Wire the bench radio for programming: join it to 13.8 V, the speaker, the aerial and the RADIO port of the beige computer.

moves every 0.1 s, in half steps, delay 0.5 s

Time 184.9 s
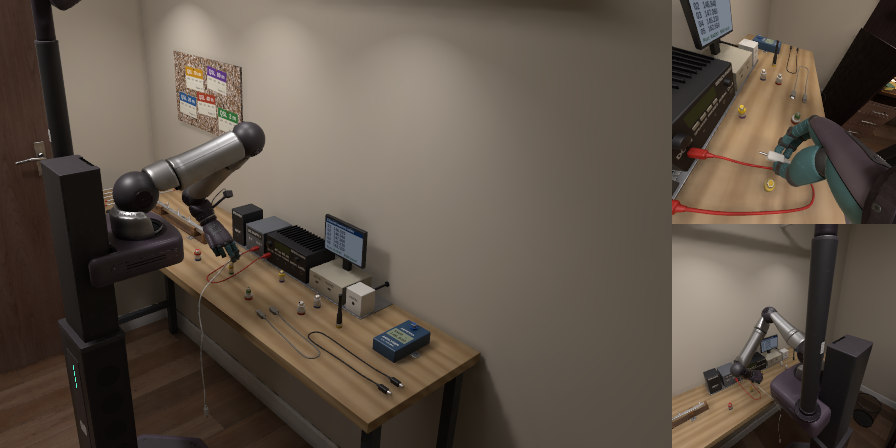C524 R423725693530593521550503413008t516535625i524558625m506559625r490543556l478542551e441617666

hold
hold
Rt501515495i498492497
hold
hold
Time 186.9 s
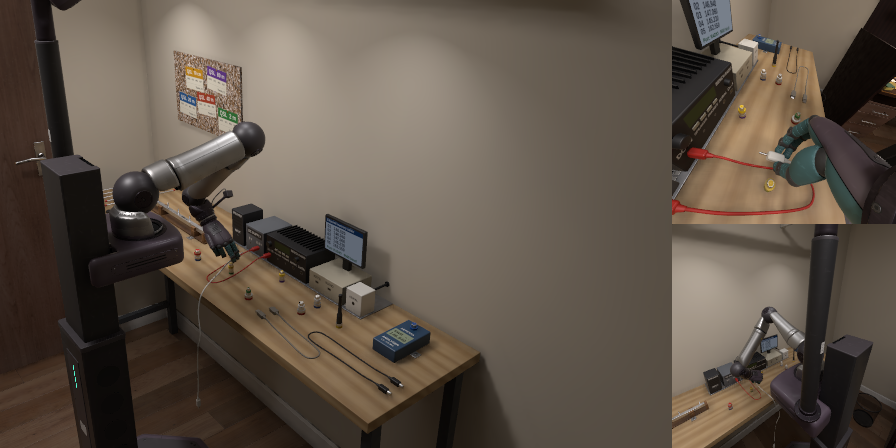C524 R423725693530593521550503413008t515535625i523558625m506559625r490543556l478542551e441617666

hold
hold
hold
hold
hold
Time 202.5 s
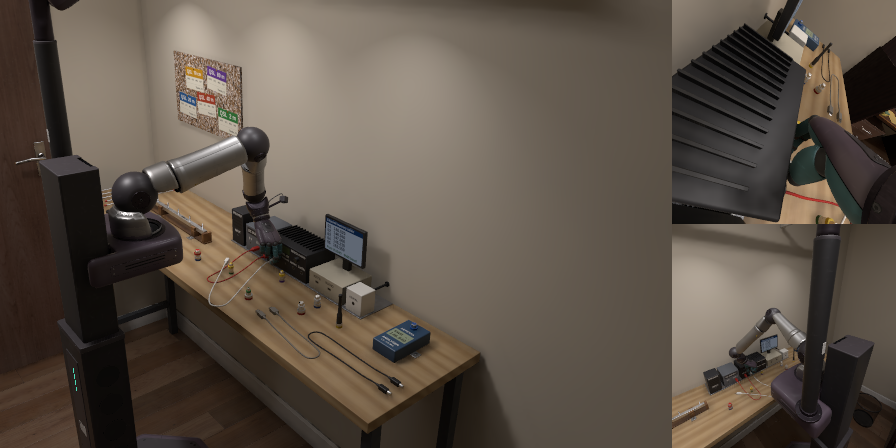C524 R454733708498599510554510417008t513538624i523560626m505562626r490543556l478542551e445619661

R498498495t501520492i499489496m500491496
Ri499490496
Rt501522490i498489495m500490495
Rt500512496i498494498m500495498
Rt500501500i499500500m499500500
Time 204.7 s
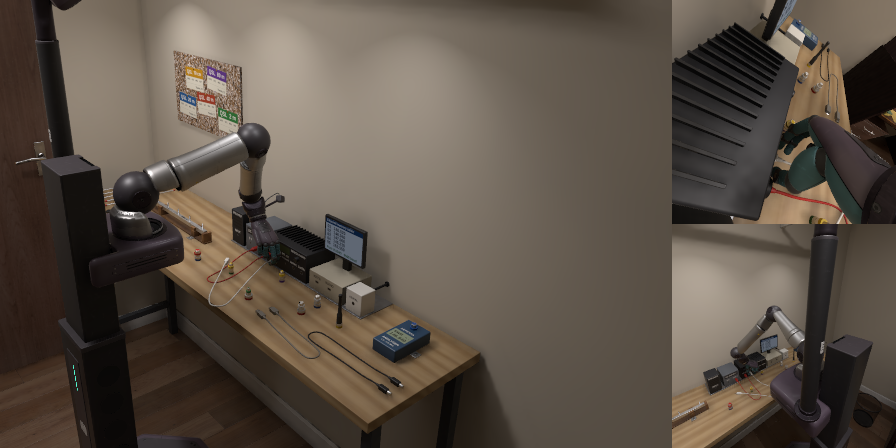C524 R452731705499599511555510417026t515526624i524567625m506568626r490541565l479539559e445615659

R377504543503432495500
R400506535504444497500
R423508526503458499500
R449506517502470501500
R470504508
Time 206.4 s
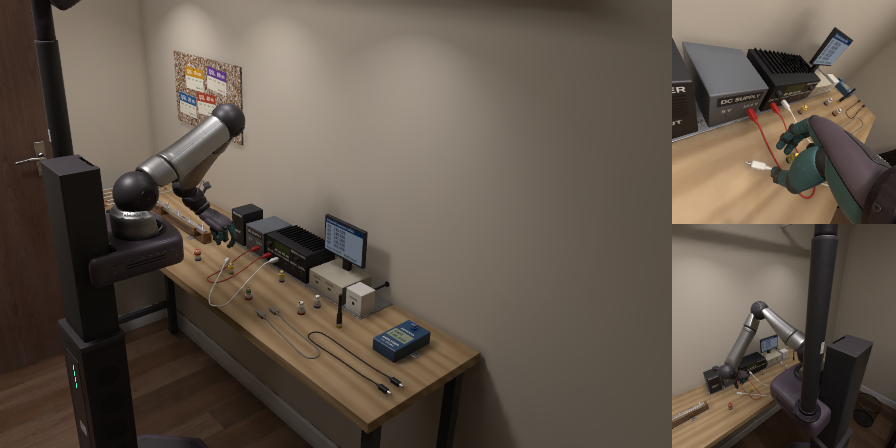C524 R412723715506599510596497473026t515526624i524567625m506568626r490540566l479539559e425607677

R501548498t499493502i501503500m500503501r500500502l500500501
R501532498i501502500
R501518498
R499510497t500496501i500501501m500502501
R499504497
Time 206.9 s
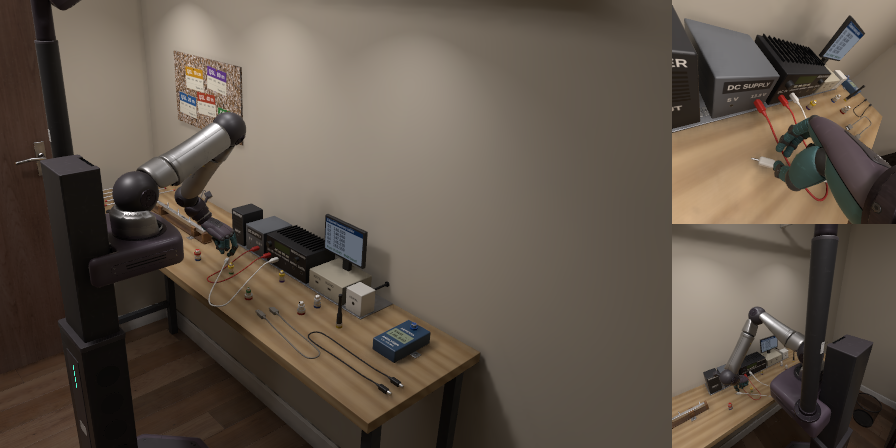C524 R413734717505599509597498474011t516536622i523562625m506562624r490540564l478539558e425615681

Rt500499500
hold
hold
hold
Rt500504501i500495500m500496501
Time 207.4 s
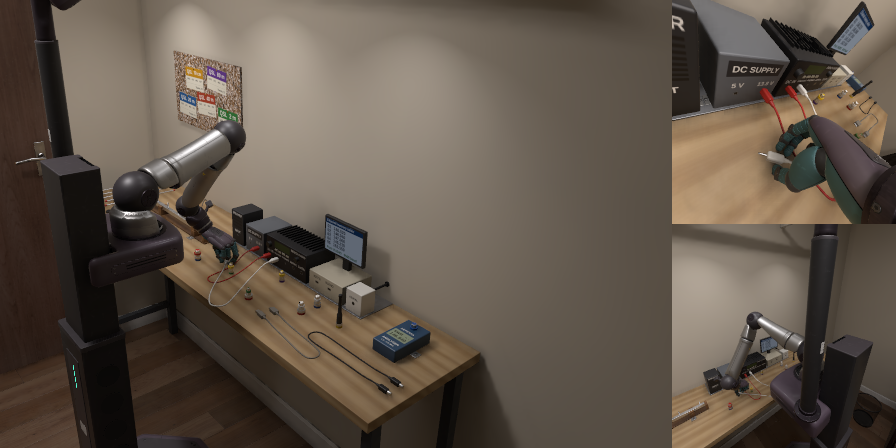C524 R413741717505599509597497474020t515529624i524565625m506565625r490540566l478539559e424621684

hold
R499502497t500505500i500494500m500495500
Rt500507500i500494500m500494500
Rt500507500i500494500m500494500
Rt500502500i500494500m500495500
Rt501509497i499495498m500496498
Rt502519494i498490497m499491497r500500497l501500498
R499504497t503528490i497487495m499488495
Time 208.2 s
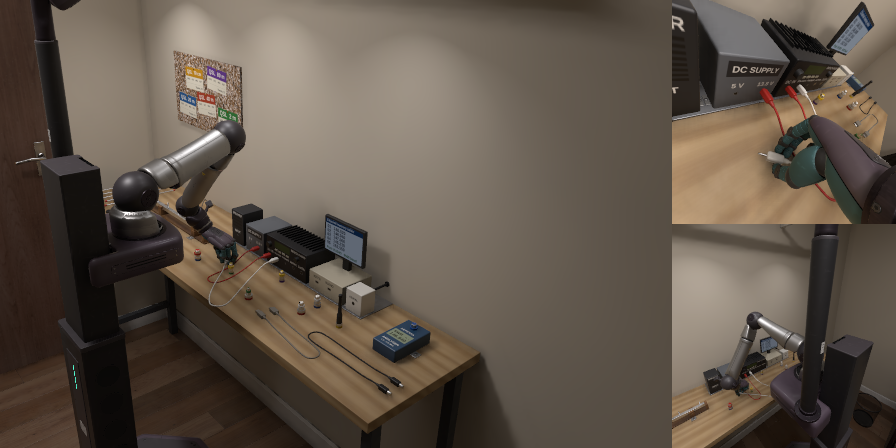C524 R413741717505599509597497474013t515532625i524559626m506561625r490540566l478539559e424621684

Rt503529489m499488494r500500497l501501497
Ri497487494r500500497
Rr500500497l501500498
Rr500500497l500500498
hold
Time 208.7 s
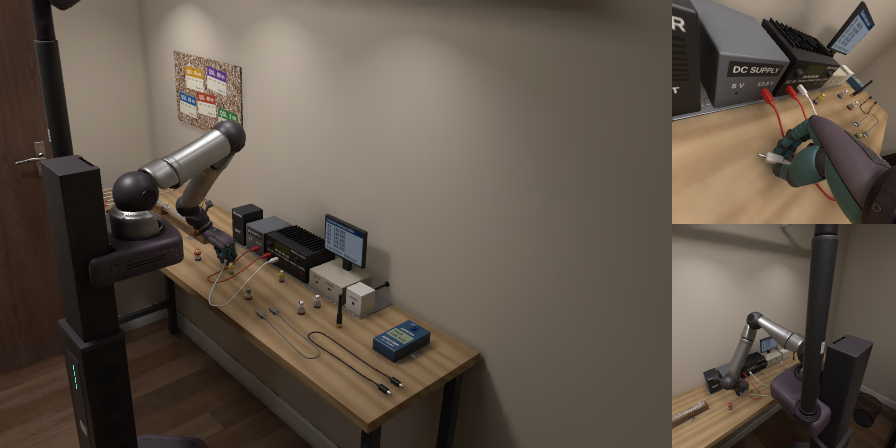C524 R413741717505599509597497474008t515533625i524556626m506557626r490540565l479539558e424621684

Ri496487495r500500497l500500498
hold
R500500496r500501497l500501498
R500496496
R499482497e507492492
R499462497r500501499l500501499
R497434505503508499500
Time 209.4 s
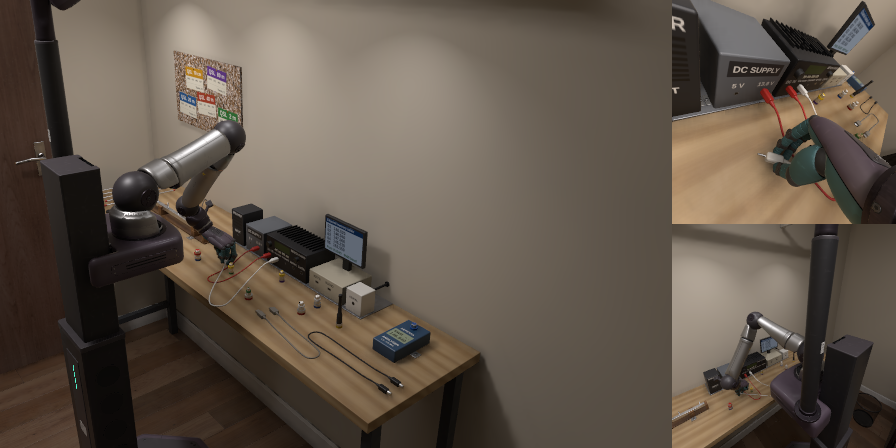C524 R413741717505599509597498474007t514534625i525556626m506557625r490540559l479540554e424621683

R491408516503520499500
R481400530507538499500r499501499l500500499
R467410543513556498500
R455432548519570495500
R444454546524576490500
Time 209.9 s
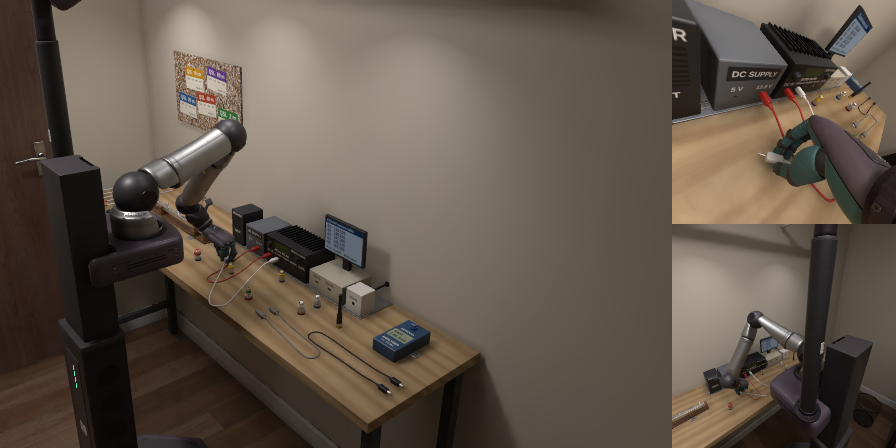C524 R413737717505599509597497474007t514534625i524556626m506557625r490541557l478542552e425619683

R442478541526574487500
R444502535525566484500
R451516530520554484500
R460524521514540487500
R473520515509528492500
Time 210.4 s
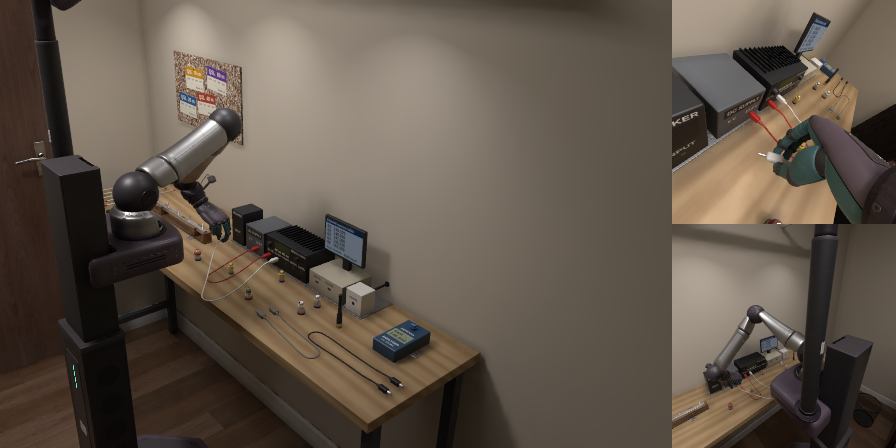C524 R408720724511598514583499444007t514534625i524556626m506557625r490542556l478542551e422611682

R484514507506516494500
R492508502504508497500
R496502500
hold
hold
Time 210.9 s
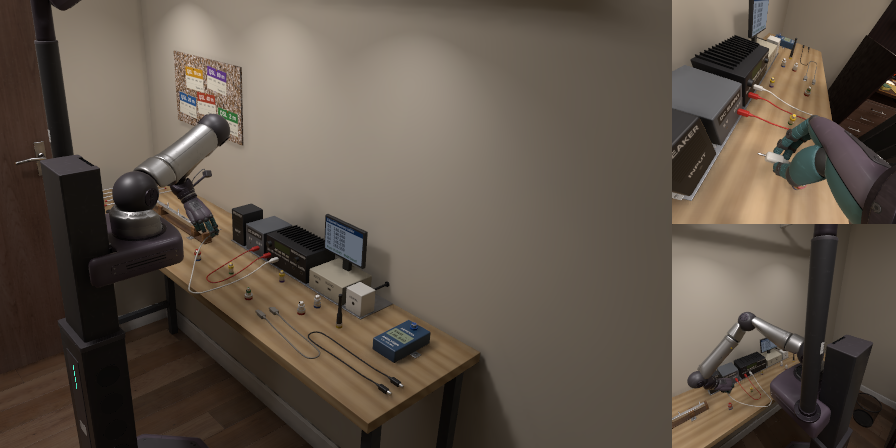C524 R398721732528594521554502416007t514534625i524556626m506557625r490542556l478542551e412618690

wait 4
R506502506496500503500
R510506515493500508500
R518514526487502515500
R523520536482502520500
R530526549479502525500
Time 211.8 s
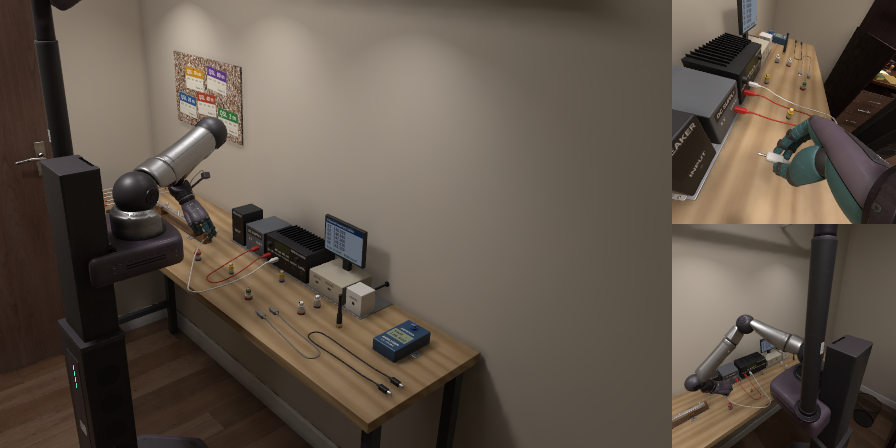C524 R397723733530593521550503413007t514534625i524556626m506557625r490542556l478542551e409621692

R535530556477500528500
R535534556479500525500
R535534547482500520500
R534528538
R530518528496500507500
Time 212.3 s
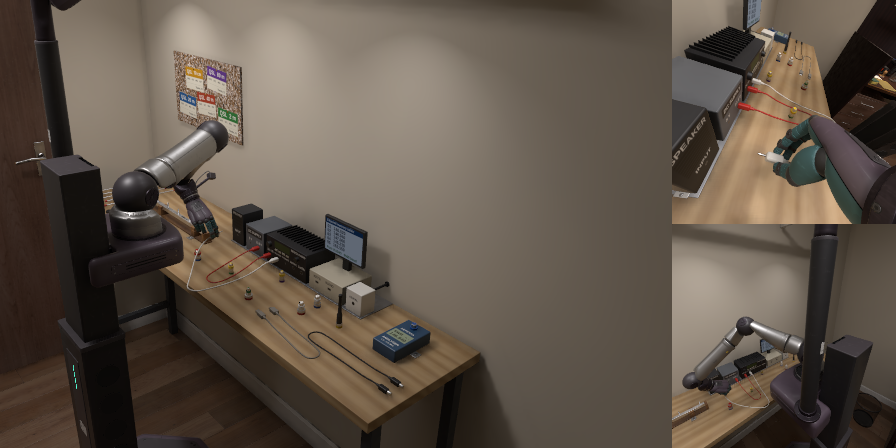C524 R399725736524596515549501413007t514534625i524556626m506557625r490542556l478542551e410625693

R525508521
R521502516
R518500513
R515500511
R515498511
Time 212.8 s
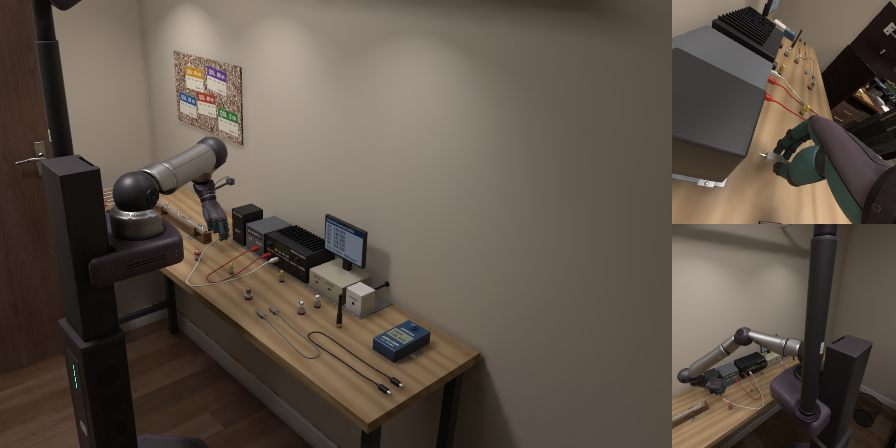C524 R405732747509600501549496413007t514534625i524556626m506557625r490542556l478542551e408638696

R512498511
hold
hold
R507498504501500498500
hold
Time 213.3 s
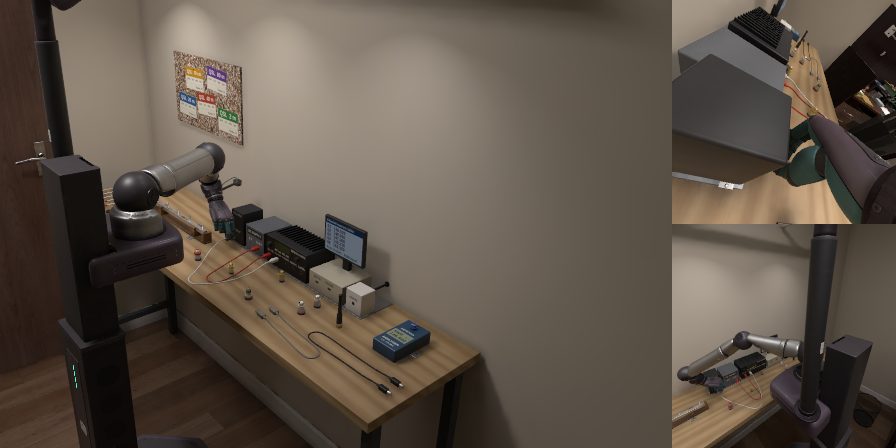C524 R410733751507600500549497413007t514534625i524556626m506557625r490542556l478542551e406642697

hold
hold
R509498505t505531487i496484493m500486493r500501500
R515498511t505532486i496483493m500485493
R518498517
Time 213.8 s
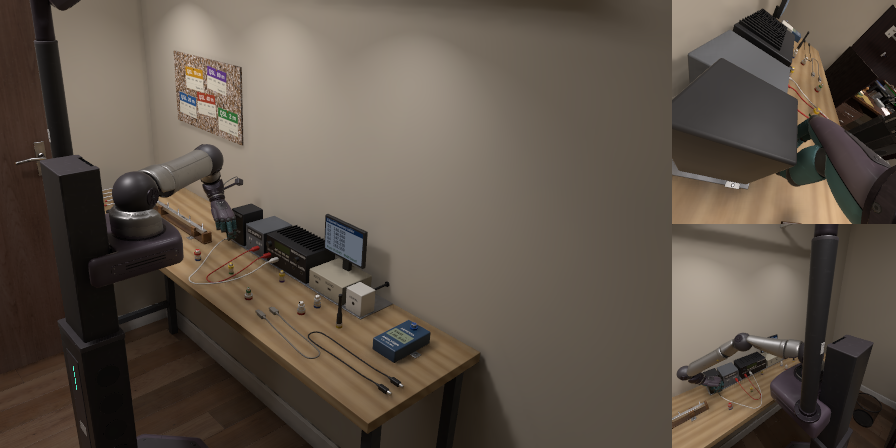C524 R411733752507600500549497413007t514535625i524556626m506557625r490542556l478542551e405644697

R517498519
R517496523
R520496525
R516500520
R519500520
R521502519
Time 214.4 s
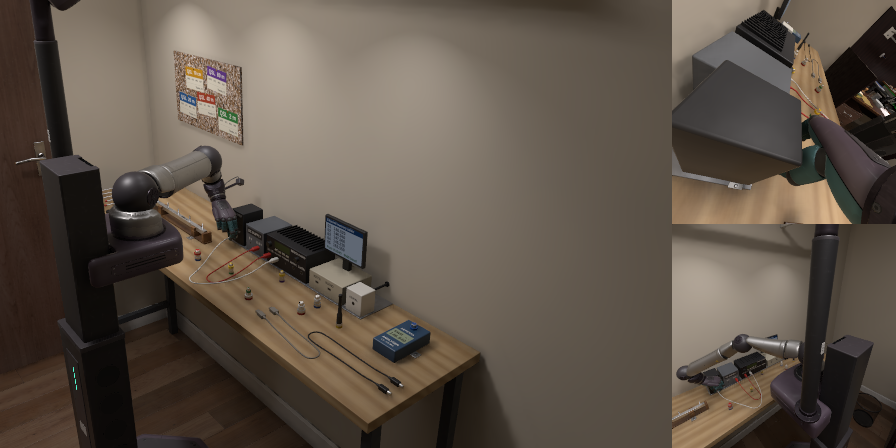C524 R411733753507600500549496413007t514536625i524557626m508558626r490543556l478542551e403645698

R522502517
R521500516
hold
hold
hold
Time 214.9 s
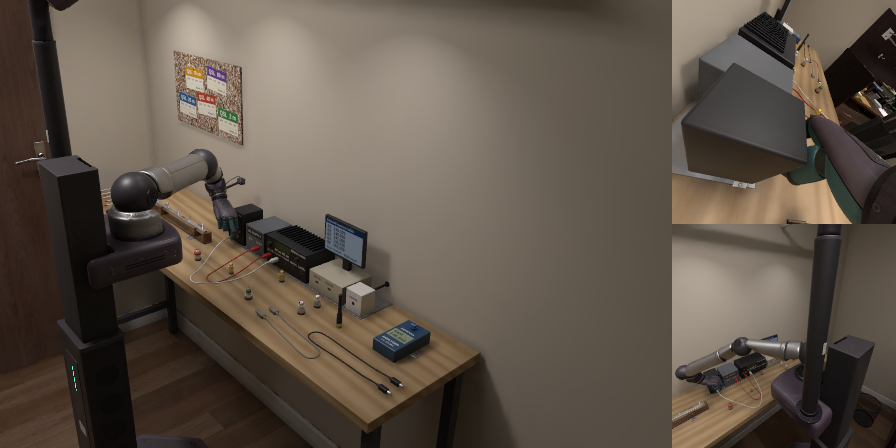C524 R412733754507600499549496413007t514538624i524559627m508560627r490543556l478542551e400648698

hold
hold
R510498503
R503498495
R501498489
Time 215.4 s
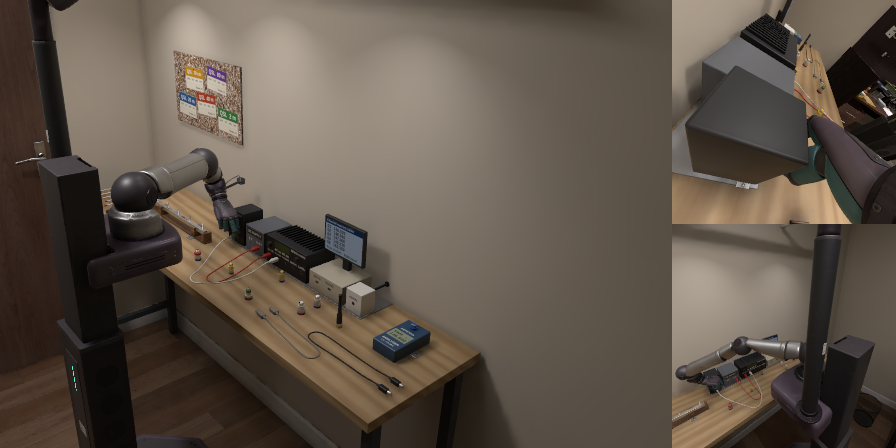C524 R413733755509600501549496413007t510538624i524559627m510562627r490543556l478542551e401647698

R498498487
R500498488
hold
hold
hold
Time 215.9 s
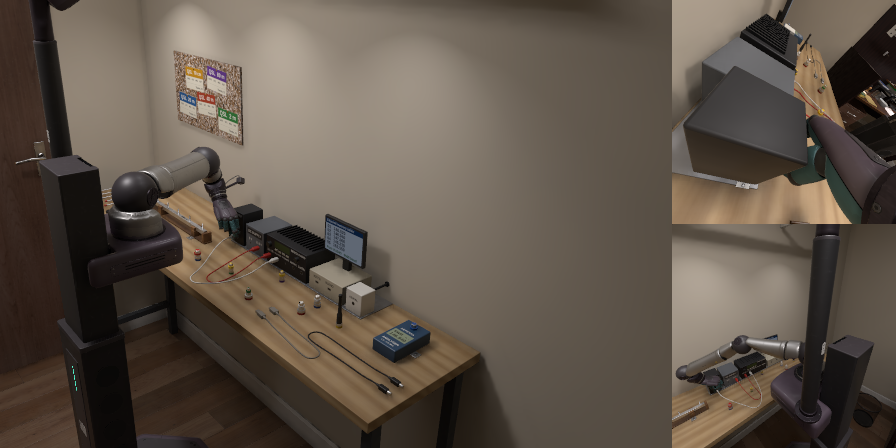C524 R413733755509600501549497413007t511538624i524558627m510561627r490543556l478542551e402646698

Rt505523491i497487495m496486494
Rt501508498i499496499m498496499
Rt500499500i500501500m500501500
Rt500497500i500504500m501503500
Rt500496499i500505499m501505499
Rt502486499i499516499m499514498r500498504l501498504
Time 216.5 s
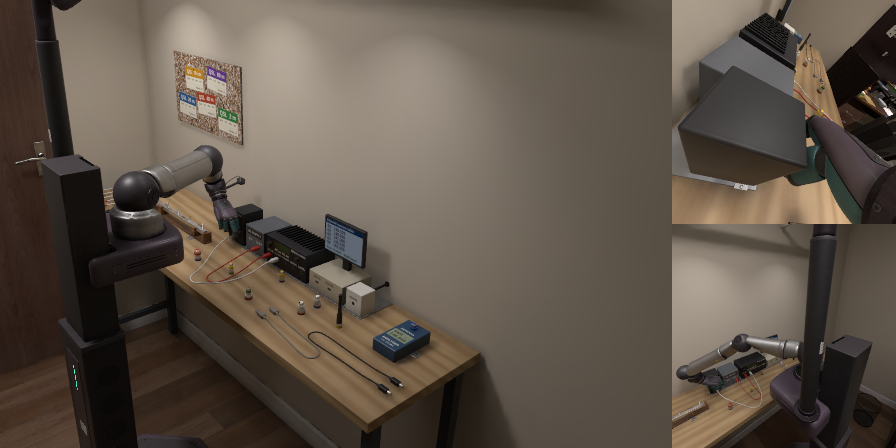C524 R413733754508600501549497413007t511537624i524557627m510560627r490543556l478542551e404645698

Rt503485499i499513499m498510498r500499504l500499503
Rt503491500i499508500m497506499r500498507l501498506
Rt502499500i500501500m497500500
Rm498499500r500500504l500500503
Rm499499500r500500502l500500502
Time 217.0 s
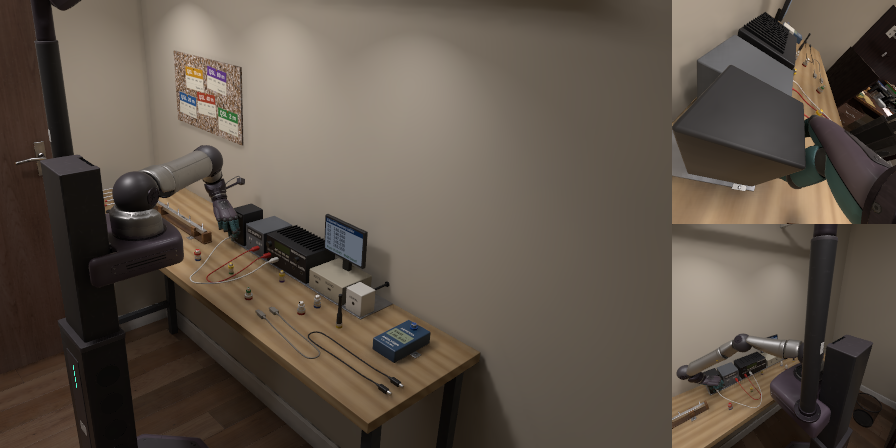C524 R413733754508600501549497413016t511532624i524561626m511564627r490543556l478542551e404645697

Rr500500502
R497496494
R486488485l501500501
R475476472r500500501
R472448459500498500500
R484426447500496500500l500500501
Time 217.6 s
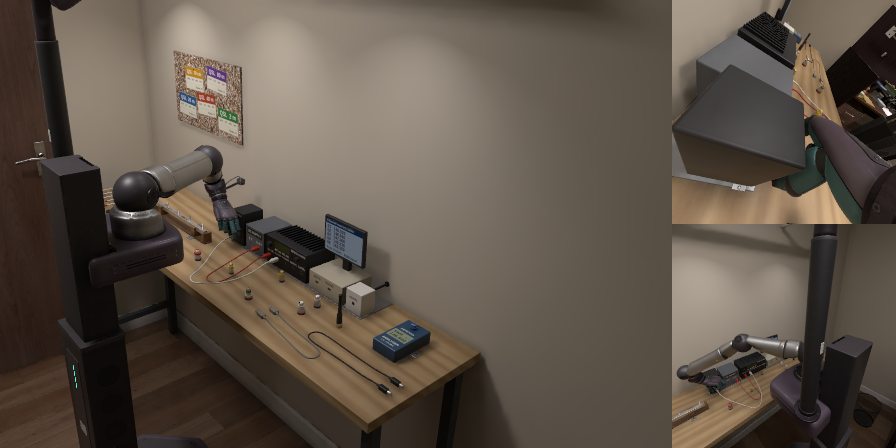C524 R413733754508600501549497413035t515522624i524572626m507572625r490541564l478540558e404645697

R522430425500492500500
R562452402501486498500
R593478385501482498500
R606492376501480498500
R608498373501480498500
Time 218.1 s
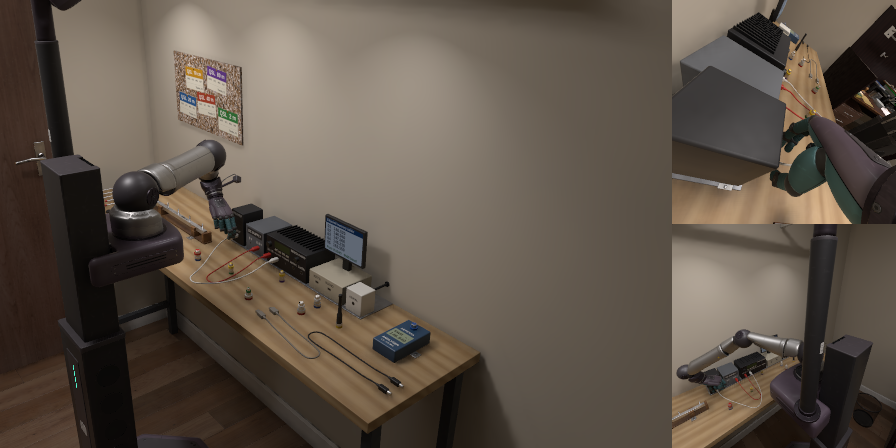C524 R409729750508600501550497413035t515522624i524572626m507572625r490541566l479539559e407640696

R610500374501480498500
R610500374501480498500
R610500374501480498500
R610502374501480498500
R609502376501482498500e554458395
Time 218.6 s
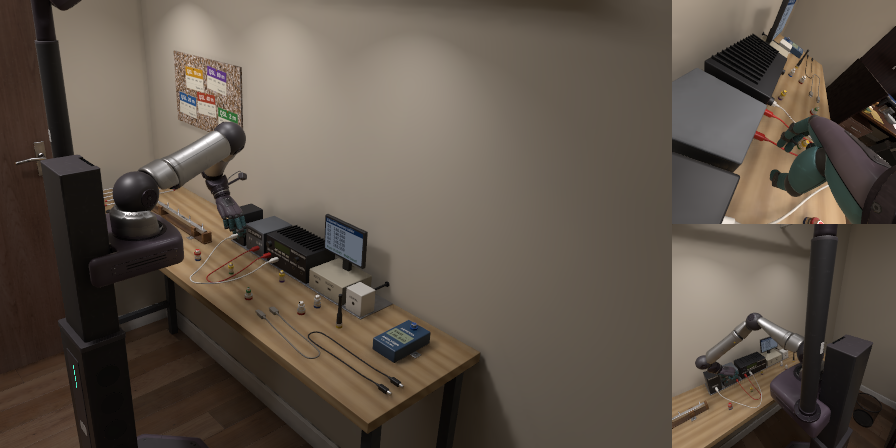C524 R423721730509600503558497419035t515522624i524572626m507572625r490541566l478539560e424622684

R598504388501482498500e544464405
R585504401501484498500
R566504424501488498500
R548504444501492498500
R530502464
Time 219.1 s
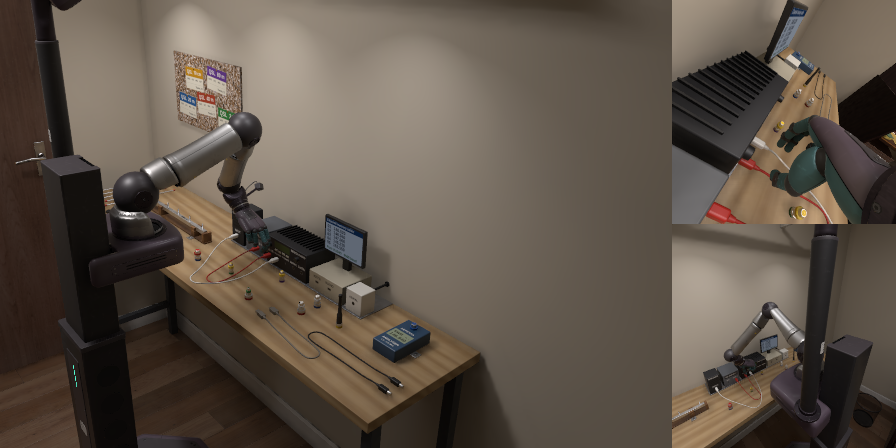C524 R446722705510599505569497428035t515522624i524572626m507572625r490541566l478539560e439610664

R516500479500498500500
R509500489
hold
hold
hold
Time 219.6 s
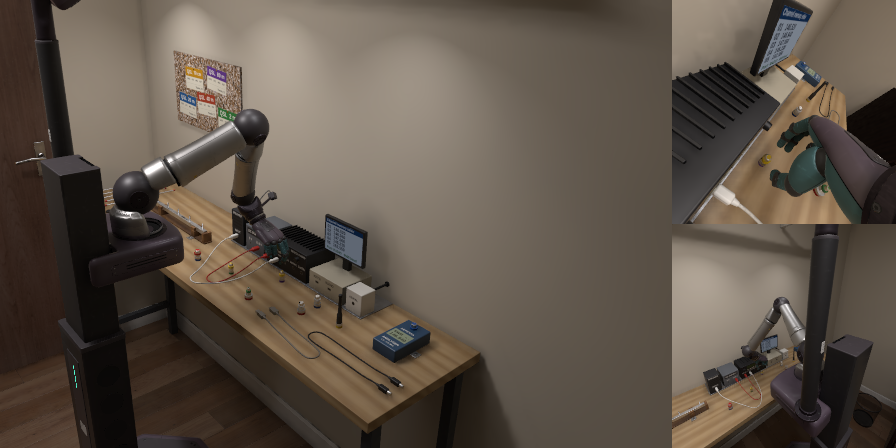C524 R461723689510599507576497435035t515522624i524572626m507572625r490541566l478539560e445604649

hold
hold
R498498499
R497498501
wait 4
R502514501497498505500t500499500i500501500
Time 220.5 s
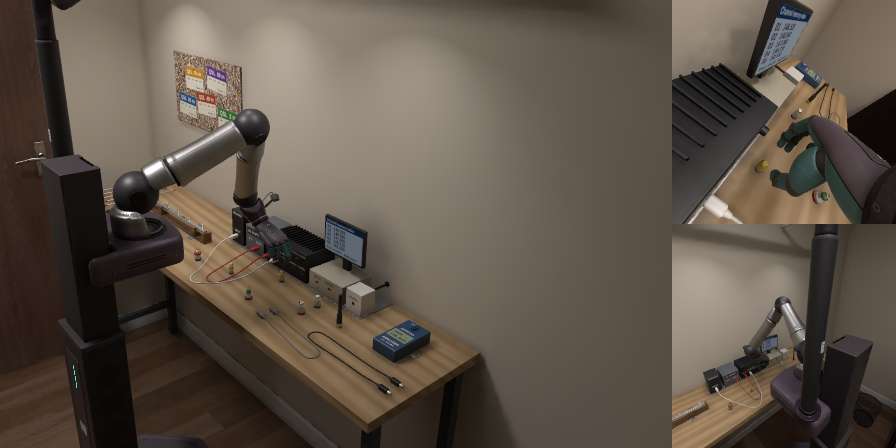C524 R462723687510599507576497435035t515522624i524572626m507572625r490541566l478539560e446603647

R503532506492498509500
R508556511489500515500
R508572514487500515500
R507570508
R503556504494500506500
R500532500
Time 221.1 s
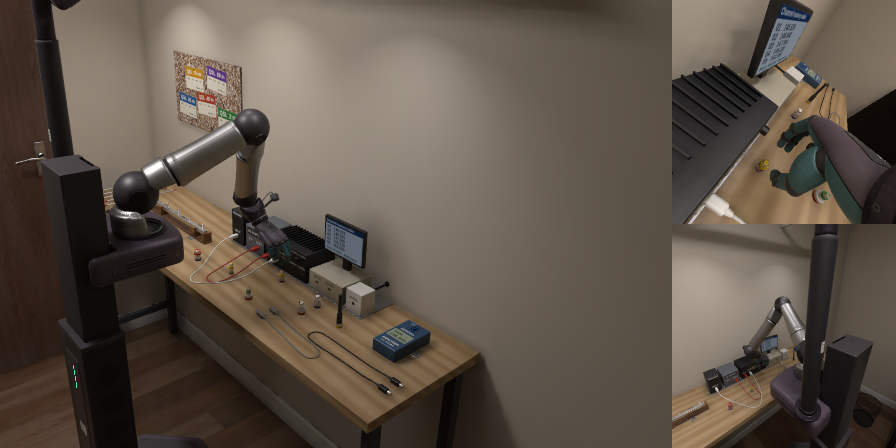C524 R462723687509599507576497435035t515522624i524572626m507572625r490541566l478539560e446603647

hold
hold
hold
hold
Rt500505500i500494500m500495500
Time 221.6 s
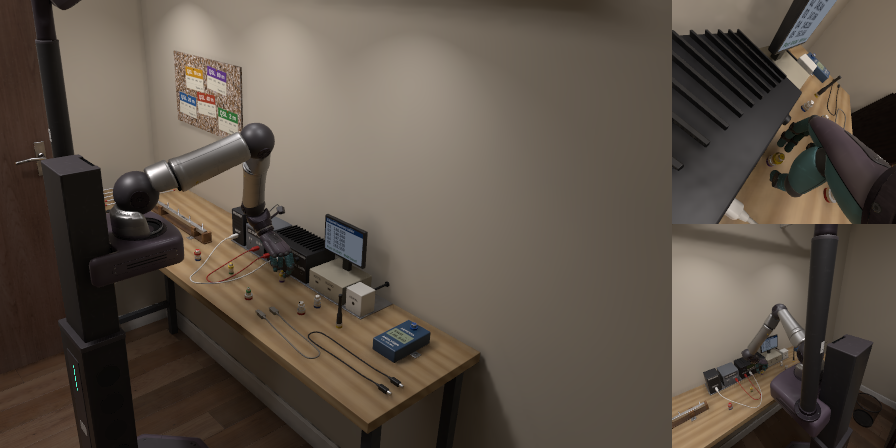C524 R463735689501600500576499436036t515521624i524573626m507572625r490541566l478539560e449615652

hold
Ri500493500m500495500
Rt500504501i500493500m500495500
Ri500494500m500495500
Rt500504500i500493500m500495500
Rt500506500i500493500m500494500
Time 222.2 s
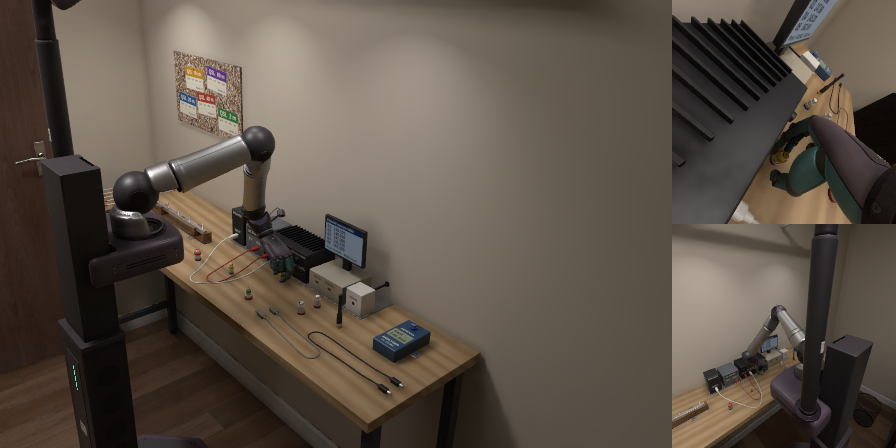C524 R463737689500600499576499436031t515523624i524570626m507570625r490541566l478539560e449616652

Rt500507500i500493500m500495500
Rt500506500i500493500m500494500
Rt500504499i499496499m500498499
Rt501508497i499495498m499497498r500500499l501500499
Rt502513496i498494497m499495497r500500497l501500497
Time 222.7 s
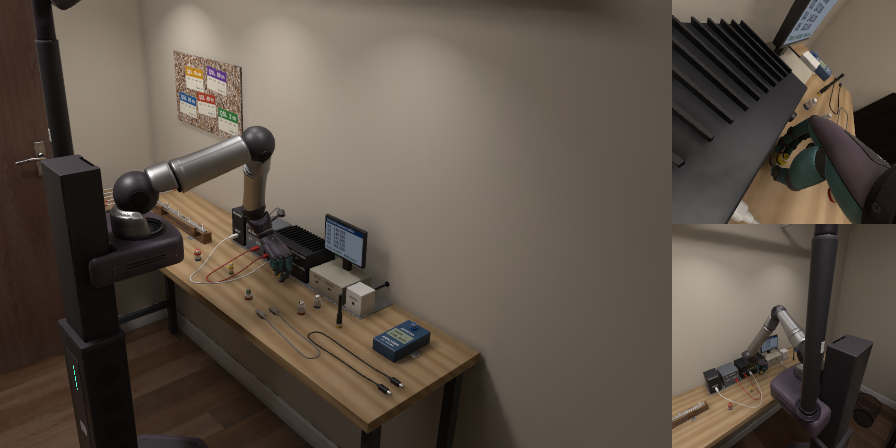C524 R463737689500600499576499436017t515529625i524560626m507562625r490541566l478539560e449616652

Rt502514495
Rt502514496i498492497m500494498r500500497l501500497
Rt501511497i499493497m500495498r500500497l501500498
Rt501508498i499493498l500500498
Rr500500497l500500498
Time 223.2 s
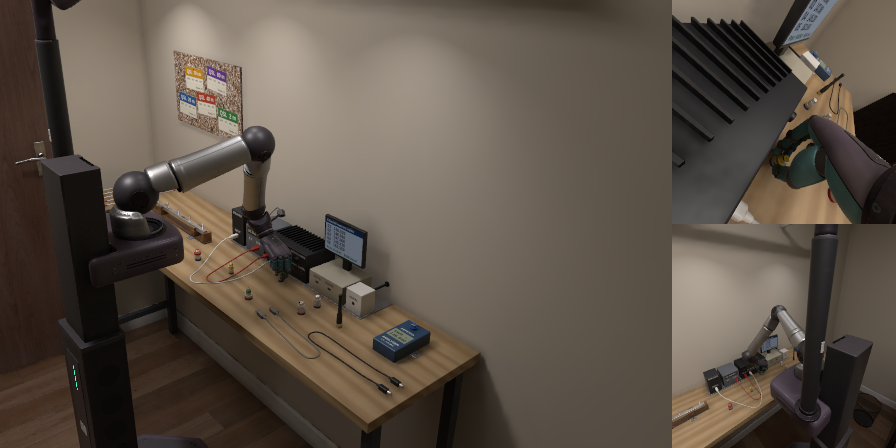C524 R463737689500600499576499436011t515531625i524556626m506559625r490541566l479539559e449616652

Ri498495498l500500498
R498494499r500501497l500501498
R496488500
R483482502
R462482506m500496498r500501498l500501499
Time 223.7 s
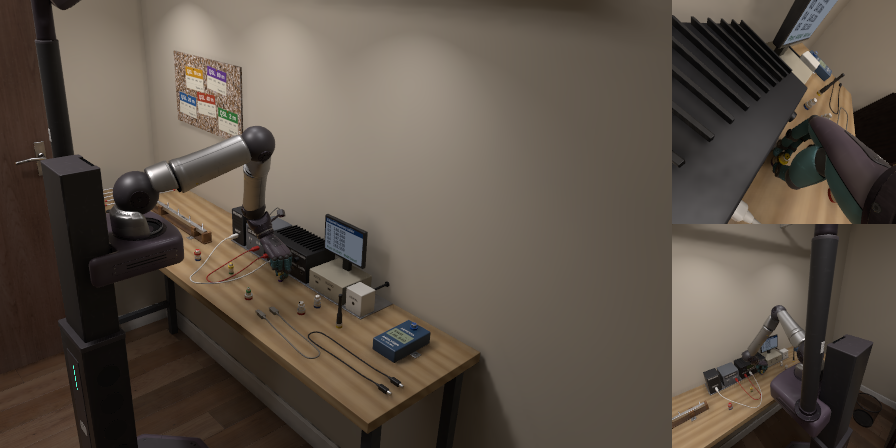C524 R463737689500600499576499436009t515533624i525555626m506558625r490540561l479539555e449616652

R451488509
R450500511
R462508506
R476514502
R487512499
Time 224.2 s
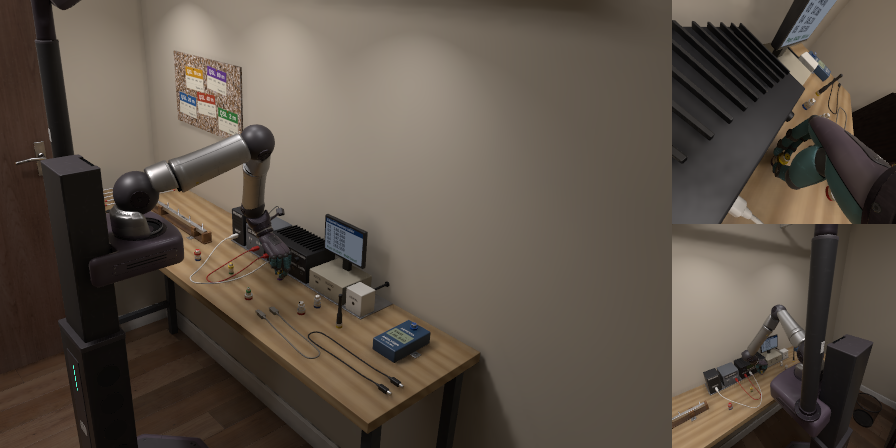C524 R462736690500600499576499435009t515533624i524555626m506558625r490541558l479540553e449615652

R494510499
hold
hold
hold
hold
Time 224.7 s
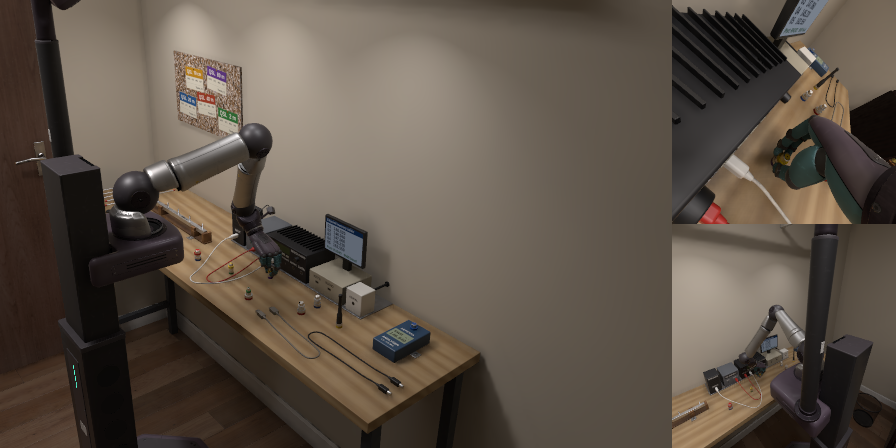C524 R454736691501600499576499435009t515533624i524555626m506558625r490542557l478541552e447615656

Rt500505499i499497499m500498499
Rt500499500i500499500m500499500
Rt500498500i500502500m500502500
Rt500496500i500504500m500504500
Rt500491500i500515500m500511500r500499502l500500502
Rt500488500i499517499m500514500r500500504l501498503
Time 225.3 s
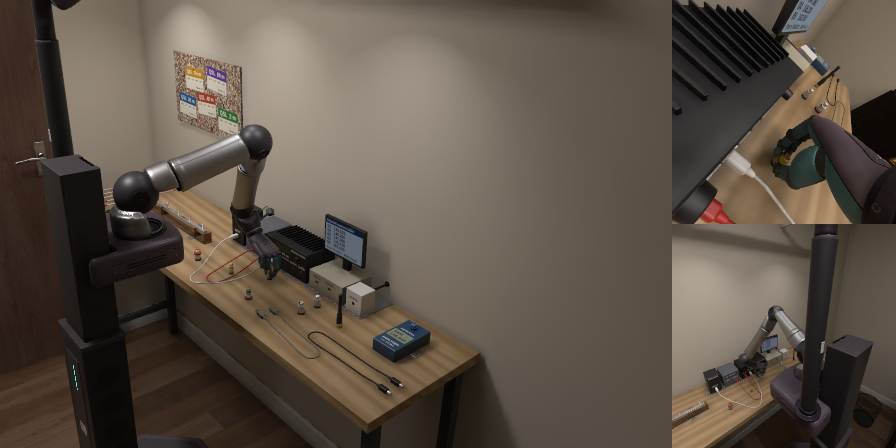C524 R454738691500600499576499436009t515533624i524555626m506558625r490542557l478541552e447616657

Rt500493500i500512500m500510500r500499503l501497503
Rm500504500r500499506l500499503
Rl500500502
Ri500499500r500500504l500500502
Rr500500502l501499502
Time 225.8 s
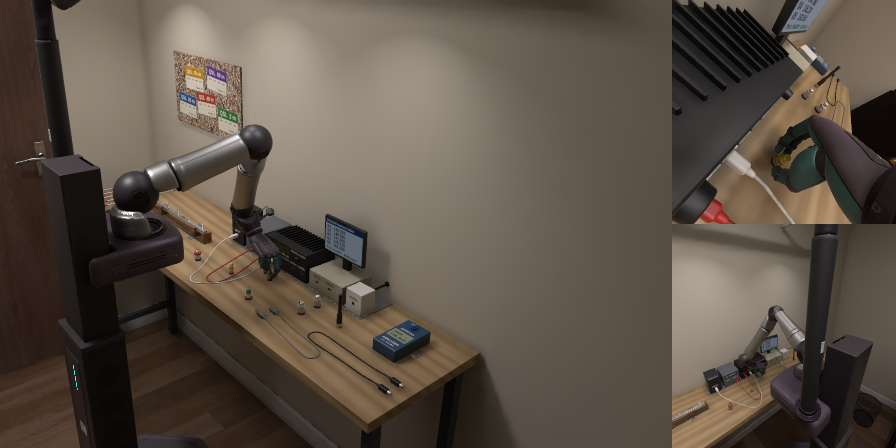C524 R454738691500600499576499436024t515526625i524565626m506566625r490541558l478541553e447616657

Rr500500502l500500502
Rl500500502
hold
R499492497
R499476497
R501458498e499472481
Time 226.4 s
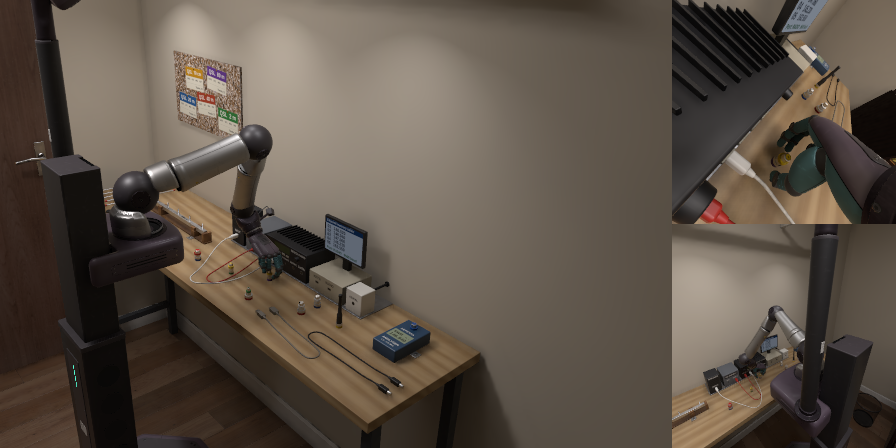C524 R454738691500600499576499436037t515521625i524572626m506572625r490540565l479539558e447616657

R501440498e498462476
R500444500
R498462499
R499482497
hold
hold
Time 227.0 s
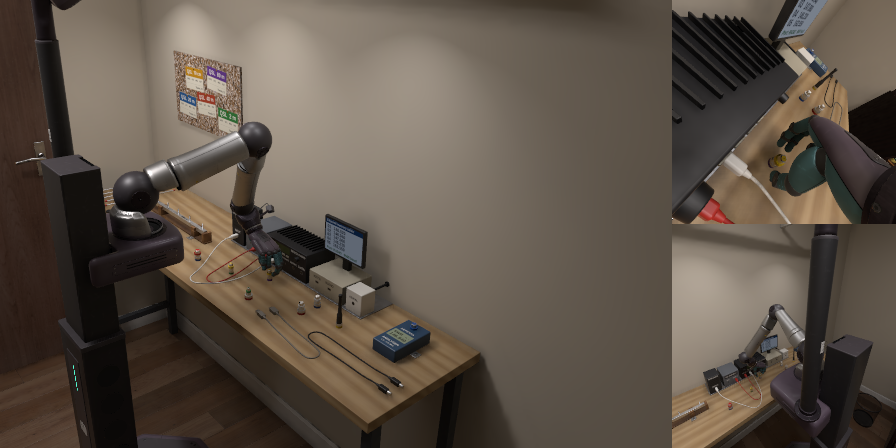C524 R454734691501600500576499435037t515521625i524572626m506572625r490540566l478539559e447614656

hold
R510492487t500502500i500499500m500499500
R522486473501502498500
R539478451502506497500
R554472432501508494500
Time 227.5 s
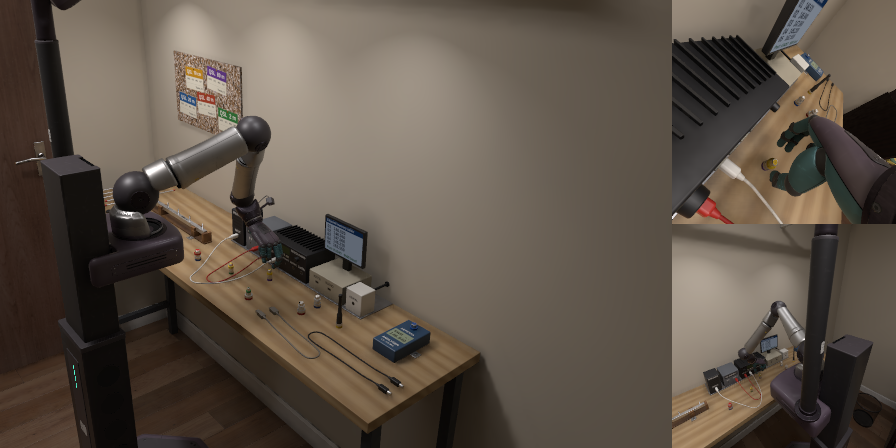C524 R454728691500600499576499435037t515521625i524572626m506572625r490540566l478539559e446609653

R570472416502510492500
R581474405505510491500
R587482398505512491500
R588488396506512494500
R589496394506512494500e511486419
R588500396506512494500
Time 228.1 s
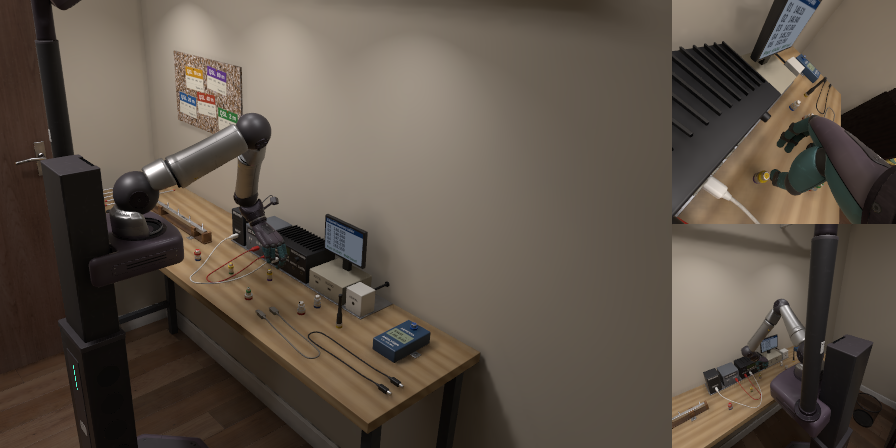C524 R459725686502600500575499434034t515523625i524571626m506571625r490540566l478539559e447606647

R580504403506512494500
R569504417505510496500
R554506436
R539504455502504497500
R523504472
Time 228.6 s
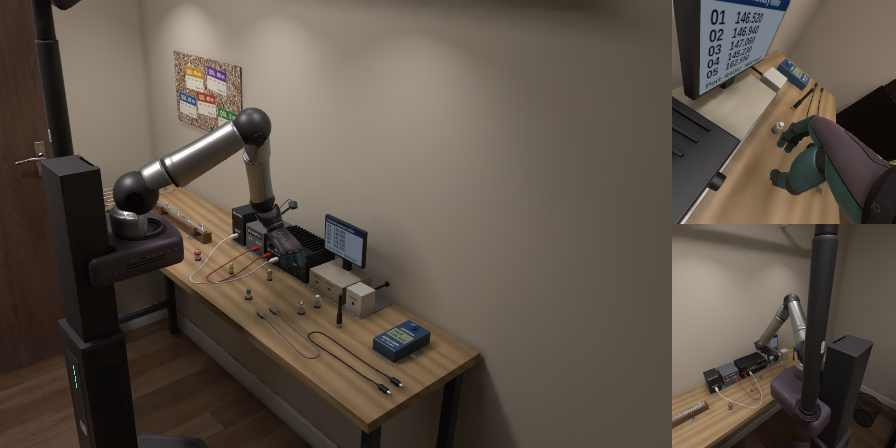C524 R477722666507600503569497428034t515523625i524571626m506571625r490540566l478539559e449599632

R512500484501502498500
R505500491
hold
hold
hold
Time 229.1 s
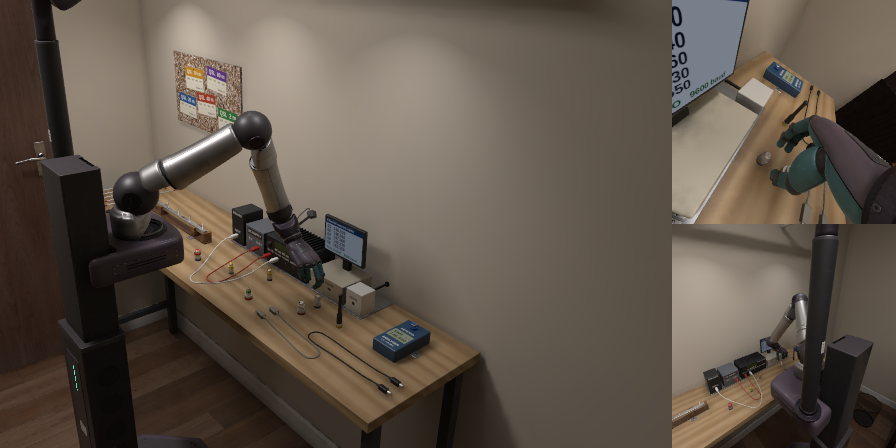C524 R491723651510599505565498424034t515523625i524571626m506571625r490540566l478539559e450599621

hold
R503512504497500505500t500499500i500501500m500501500
R507528508494500510500
R511554513491500516500
R511570513490500517500
R508568509
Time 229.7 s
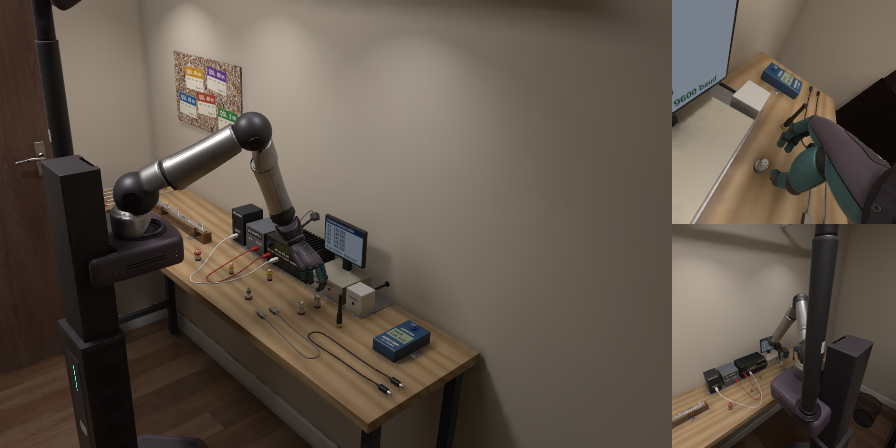C524 R492723648510599506564498423034t515523625i524571626m506571625r490540566l478539559e450599620

R504554505496500507500
R500532500
hold
hold
hold
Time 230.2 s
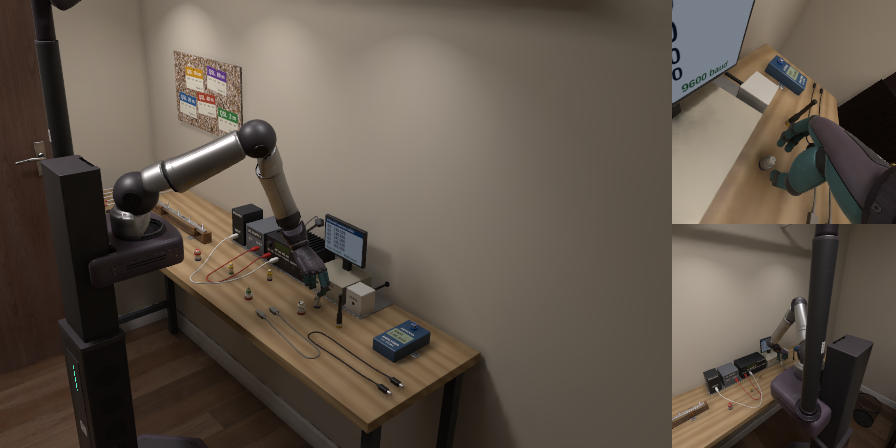C524 R494730650503600502564499423035t515522625i524572626m506572625r490540566l478539559e453606623

hold
Rt500506500i500493500m500495500
hold
Rt500506500i500493500m500495500
Rt500505500i500493500m500495500
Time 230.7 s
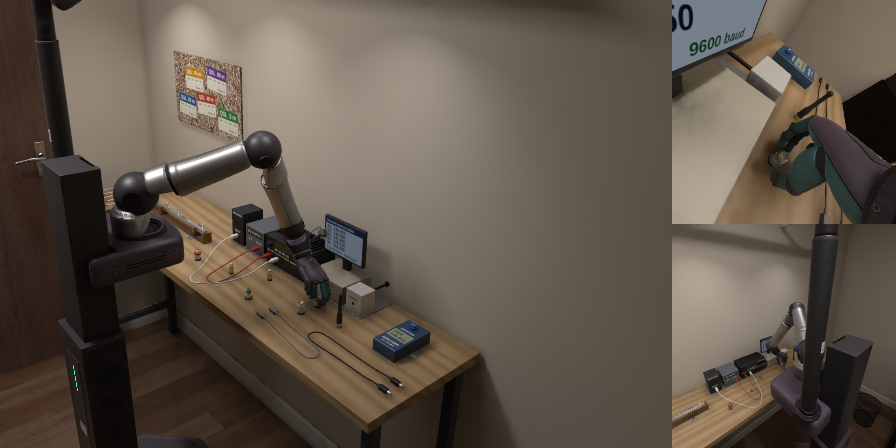C524 R494737651500600500564500423035t515522625i524572626m506572625r490540566l478539559e456612625

Rt500505500i500493500m500495500
Rt500505500i500493500m500495500
Rt500505500i499493499m500495500
Rt500500499i499498499m500495500
Rt501500499m500494500
Rt501507498i499495499m500499499
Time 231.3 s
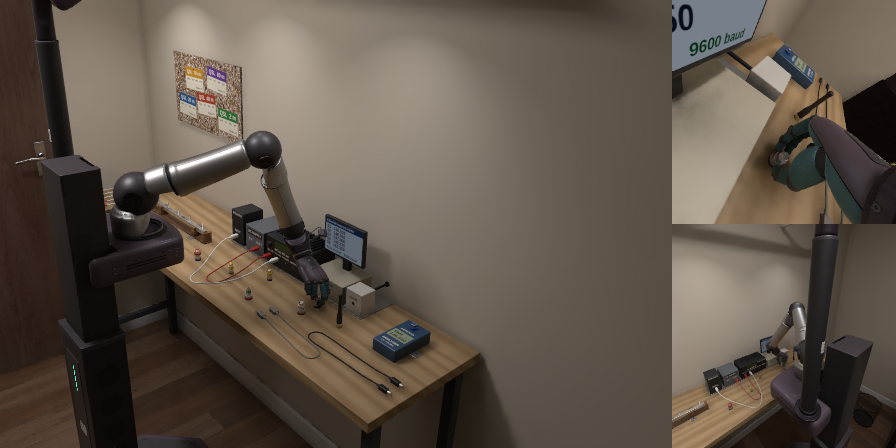C524 R494737651500600500564500423020t515529625i524563626m506565625r490540566l478539559e456612625

Rt501513497i499493498m500499498r500500498l501501499
Rt501514497r500500497l501501497
Rt501511497m500497498
Rm500496498r500500497
Rt502510498r500500497l500500498
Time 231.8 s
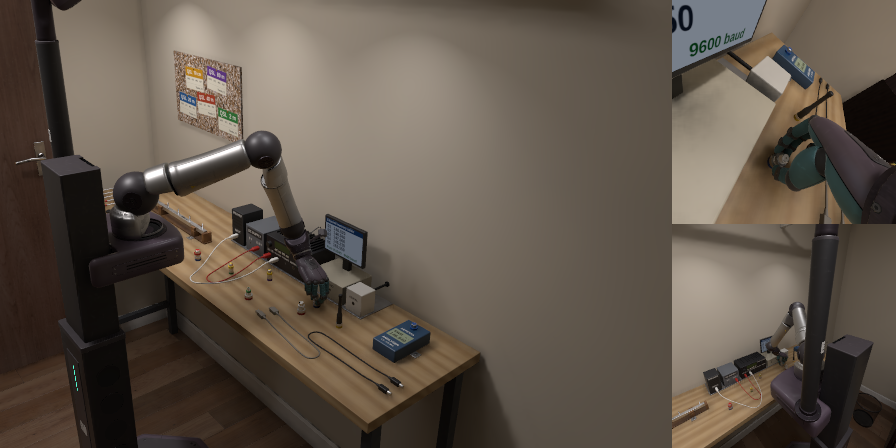C524 R494737651500600500564500423015t515529625i524559626m506559626r490540566l478539559e456612625

hold
Rr500500497l500500498
hold
R497494501r500500497l500501498
R495486504
